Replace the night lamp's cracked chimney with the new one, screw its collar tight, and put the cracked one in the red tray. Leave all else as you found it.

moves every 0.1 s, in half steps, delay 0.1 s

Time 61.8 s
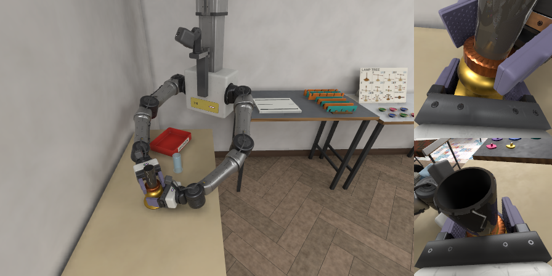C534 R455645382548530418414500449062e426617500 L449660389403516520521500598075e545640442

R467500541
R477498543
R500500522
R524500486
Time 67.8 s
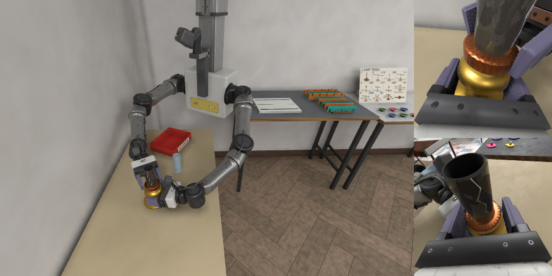C534 R451645388549529418414501449062e415615504 L449660389403516520520500598075e545640442

hold
hold
R506500504
R513500503
R522500482
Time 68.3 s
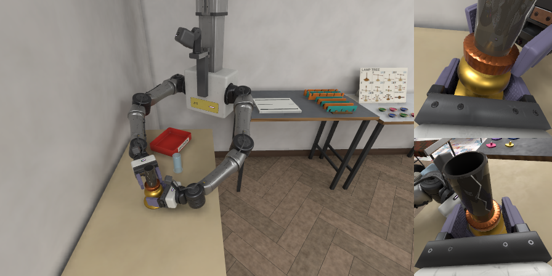C534 R451645388549529418414500449062e413614505 L449660389403516520521500598075e545640442

R530500458
R522500458
R498500479
R473500513e471490510
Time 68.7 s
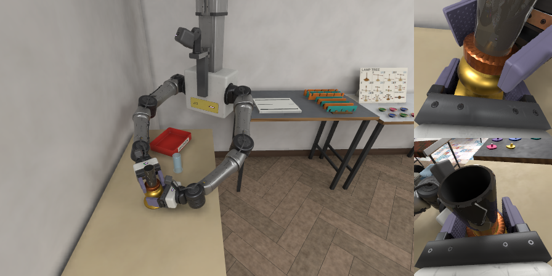C534 R455645382548529418414500449062e424617501 L449660389403516520521500598075e545640442

R467500541
R477500543
R500500522
R523500484
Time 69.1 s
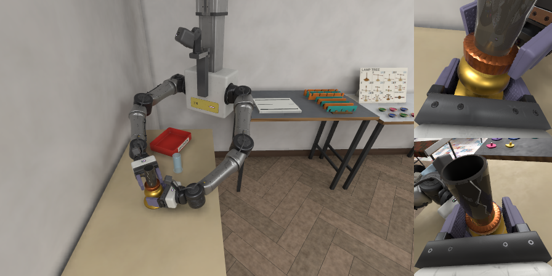C534 R451645388549529418414501449062e414614504 L449660389403516520521500598075e545640442

R533500459
R520500459
R496500479
R473502513
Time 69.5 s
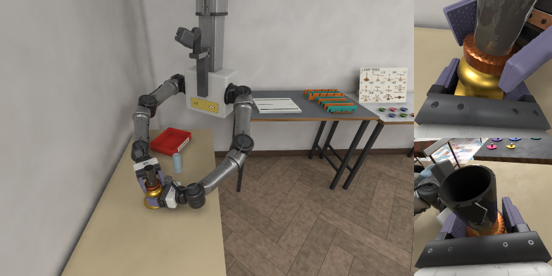C534 R455645382548529418414500449062e424616501 L449660389403516520521500598075e545640442

R467500541
R478500542
R500500522
R523500484
